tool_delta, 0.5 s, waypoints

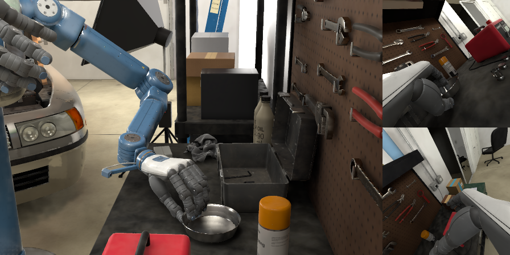R -251 92 742, 83 51 25, 20 15 -97, 136, tips 21 -16 175, 30 148 177, 6 149 178, -18 150 173, -40 147 146. L -16 562 1009, 46 77 -44, -54 64 55, 23, tips 21 -44 176, 30 -88 178, 5 -88 178, -18 -89 172, -39 -92 155. Camera 596, 0 31 95, 100 1 0

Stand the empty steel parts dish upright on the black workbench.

R500500500500500500500 L498484471500500500515t500509500i500493500m500492500r500492500l500492500
